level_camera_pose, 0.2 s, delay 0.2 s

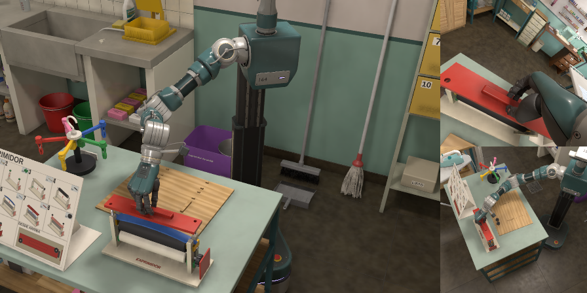R -188 961 1113, 8 100 -3, -41 1 -91, 13, tips 15 32 124, 24 60 126, 6 60 125, -10 42 56, -22 42 51. Base. Camera 1171, 1 55 83, 100 -2 0
R453740528508600497459501409013t500500500i500500500m500500500r500500500l500500500 B500500500

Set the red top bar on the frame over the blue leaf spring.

R453742528506600495457498410000t502518493i498489496m500492497r500500501
